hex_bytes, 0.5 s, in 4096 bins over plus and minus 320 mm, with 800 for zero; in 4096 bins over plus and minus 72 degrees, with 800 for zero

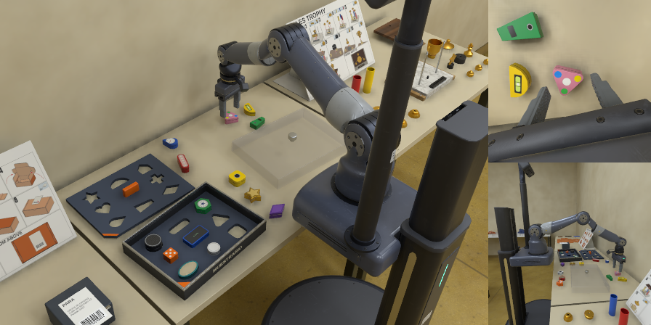R -21 1179 1664, 0 100 -1, -61 0 -79, 65. Base. Camera 1232, 2 65 76, 100 -2 0

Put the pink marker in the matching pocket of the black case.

7FA8057FF80080080068D800800800
